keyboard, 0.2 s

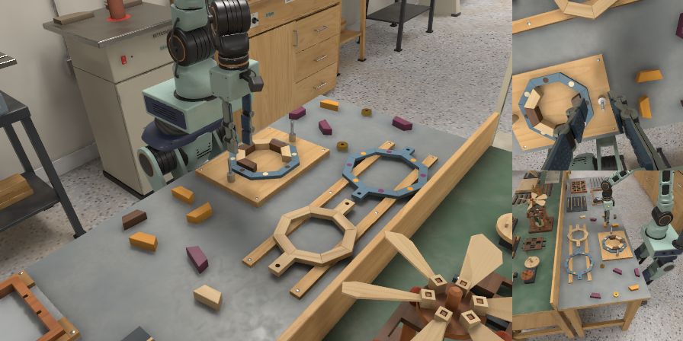R -66 510 876, -1 100 0, -65 -1 -76, 38. Base. Camera 662, -3 56 83, 100 5 0

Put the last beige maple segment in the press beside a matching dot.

> a10 f5 s53 q2
